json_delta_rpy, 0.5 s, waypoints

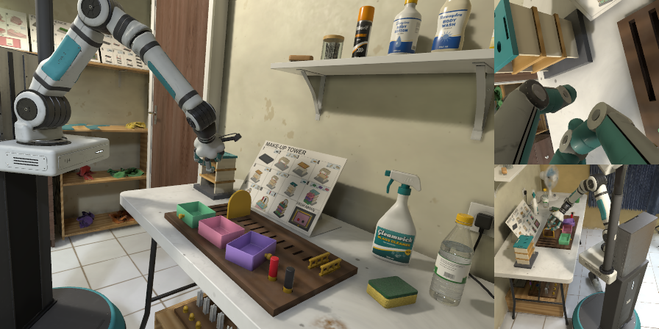R 593 133 939, 9 73 -68, -61 -50 -62, 28, tips 0 -14 147, -20 7 93, 16 21 147, -15 21 147, -47 -15 147. Base. Camera 730 -898 1153, -1 98 -20, 99 3 10

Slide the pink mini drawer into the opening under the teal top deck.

{"arm": {"position": {"x": 53.8, "y": -117.2, "z": -37.1}, "rotation": {"roll": -39.2, "pitch": 14.7, "yaw": -3.4}, "thumb": {"thumb_x": 0.0, "thumb_y": -0.3, "thumb_z": -0.3}, "index": {"index_x": -0.1, "index_y": 0.0, "index_z": 0.6}, "middle": {"middle_x": 0.4, "middle_y": 0.6, "middle_z": 0.3}, "ring": {"ring_x": -0.6, "ring_y": 0.5, "ring_z": 0.4}, "little": {"little_x": -0.1, "little_y": -0.2, "little_z": 0.2}}, "base": {"forward": 0.1, "left": -0.1, "turn_left": 0.0}}
